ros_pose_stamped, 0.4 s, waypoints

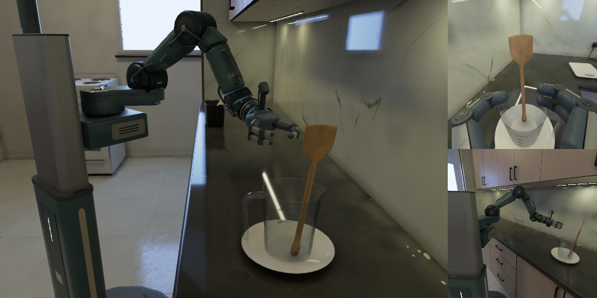R 129 -616 247, -43 -88 -18, -90 43 2, 36, tips 0 -26 108, 10 25 109, -10 25 109. Camera -452 -981 444, 70 64 -31, 68 -74 0
pose: {position: {x: 0.1292, y: -0.6160, z: 0.2472}, orientation: {x: 0.413, y: -0.646, z: 0.335, w: 0.547}}
gripper: {position: 0.0361}
thumb: {thumb_x: 0.0000, thumb_y: -0.0256, thumb_z: 0.1082}
index: {index_x: 0.0097, index_y: 0.0249, index_z: 0.1092}
middle: {middle_x: -0.0097, middle_y: 0.0250, middle_z: 0.1095}

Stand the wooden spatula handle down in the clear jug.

finished: true
